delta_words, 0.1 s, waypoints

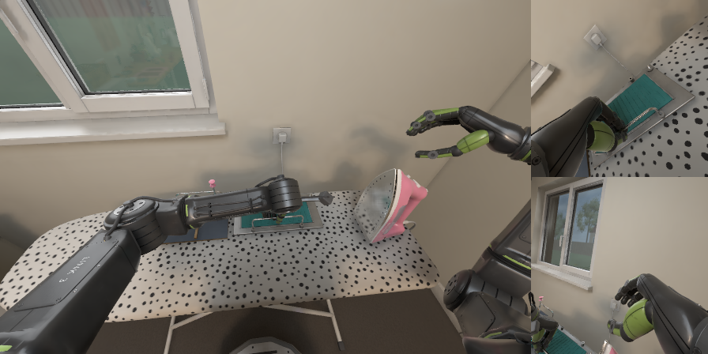R 328 229 354, -71 65 29, -23 -60 77, 36, tips 15 22 124, 21 72 125, 4 73 125, -12 73 122, -27 75 109. L 39 508 353, -4 99 -10, 6 -9 -99, 0, tips 15 -41 125, 22 -51 126, 4 -53 124, -12 -53 121, -27 -49 109. Base. Head -6 43. Camera 1432, 0 68 73, 100 0 0

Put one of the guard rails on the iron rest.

R down 1 tipright 1 open 1t500500501i500500500m500499499r500501500l500500500 L down 12 tipaway 0 open 1t501492498i498507497m500500501r500502499l500500500 B500500500 E499500
